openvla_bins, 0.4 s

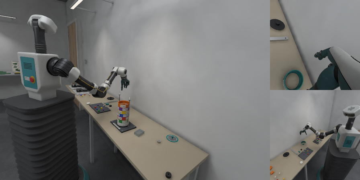R -121 -20 1401, -7 96 26, 25 -24 94, 96, tips 15 -12 123, 23 104 125, 6 106 126, -10 40 66, -21 39 60. Base. Camera 609, 7 -96 -26

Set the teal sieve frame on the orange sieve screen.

132 180 146 125 154 136 255 128 128 128 128 128 128 128 128 128 128 128 128 128 128 128 128 128 128
